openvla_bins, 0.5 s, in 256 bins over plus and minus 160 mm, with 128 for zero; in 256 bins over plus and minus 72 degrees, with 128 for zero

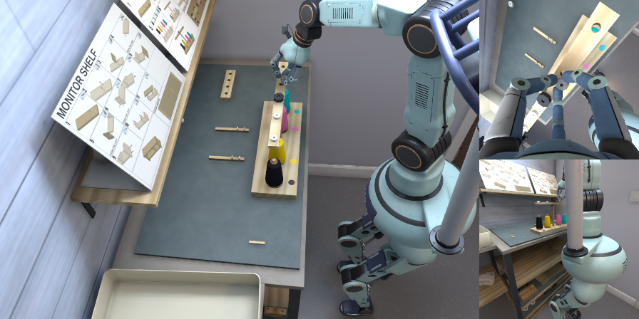R 139 -268 1331, -29 54 79, 95 28 16, 14, tips 0 -11 144, 15 5 145, -17 6 145. Base. Camera 2053, -8 -61 -79

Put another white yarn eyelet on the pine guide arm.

129 128 129 128 128 128 1 128 128 128 128 129 128 128 128 128 128 128 128
